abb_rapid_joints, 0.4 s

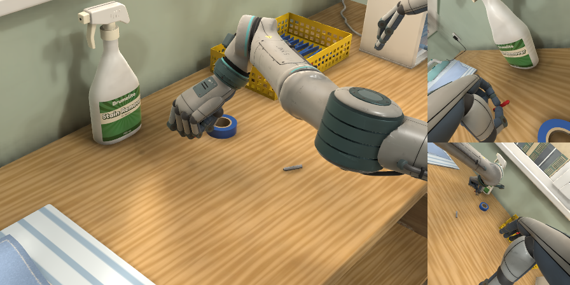R joints 150 34 58 115 93 61 -148, 470 0 198, 0 0 -100, 90 43 0, 93, tips 15 -10 122, 21 103 119, 4 105 123, -13 105 119, -28 101 98. L joints 103 38 71 68 -80 -106 136, 679 331 38, 5 -2 -100, -31 -95 0, 0, tips 18 -39 103, 20 -54 103, 7 -33 73, -8 -29 66, -17 -31 58. Torso joints 724. Camera -50 919 674, 62 -54 -57, -65 -76 2
T_ROB_R: MoveAbsJ [150.1,33.8,57.9,115.5,92.7,60.8,-147.6], vmax, fine, tool0;
T_ROB_R: g_MoveTo 93.1;
T_ROB_R: Set_thumb [14.8,-9.7,122.0];
T_ROB_R: Set_index [21.3,103.4,119.1];
T_ROB_R: Set_middle [3.9,105.1,122.9];
T_ROB_R: Set_ring [-12.6,105.4,119.5];
T_ROB_R: Set_little [-28.4,101.5,98.4];
T_ROB_L: MoveAbsJ [102.8,38.4,70.6,67.8,-79.8,-106.0,136.5], vmax, fine, tool0;
T_ROB_L: g_MoveTo 0.0;
T_ROB_L: Set_thumb [18.0,-38.7,103.3];
T_ROB_L: Set_index [20.0,-53.8,102.5];
T_ROB_L: Set_middle [6.8,-32.5,73.0];
T_ROB_L: Set_ring [-8.0,-28.7,66.3];
T_ROB_L: Set_little [-16.8,-30.9,58.3];
Set_torso [723.6];

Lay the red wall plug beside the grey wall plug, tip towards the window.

T_ROB_L: MoveAbsJ [106.0,32.8,66.1,73.3,-60.3,-124.2,167.1], vmax, fine, tool0;
T_ROB_L: Set_thumb [17.7,-40.4,101.6];
T_ROB_L: Set_index [20.5,-50.2,100.5];
T_ROB_L: Set_middle [6.7,-32.4,73.6];
T_ROB_L: Set_ring [-8.2,-28.8,64.4];
T_ROB_L: Set_little [-16.1,-31.0,59.1];
